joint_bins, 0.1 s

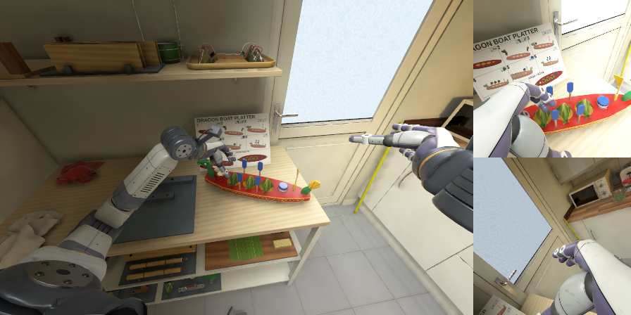R joints 89 48 -69 137 -150 91 -27, 539 -111 489, 71 63 -33, 67 -75 1, 96, tips 15 -12 123, 21 106 124, 4 106 125, -13 107 122, -28 104 102. L joints 25 46 -9 121 50 -81 60, 545 246 269, 15 -51 -85, -96 -28 0, 70, tips 15 -4 124, 24 -89 125, 6 -89 125, -10 -40 66, -21 -39 59. Torso joints 809. Base. Head 24 38. Camera 129 35 673, 72 32 -62, 40 -91 0

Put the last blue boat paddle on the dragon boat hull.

128 128 128 128 128 128 128 255 128 128 128 128 128 128 128 128 128 128 128 128 128 128 128 129 129 130 131 131 124 130 186 128 128 128 128 128 128 128 128 128 128 128 128 128 128 128 128 128 128 128 128 128
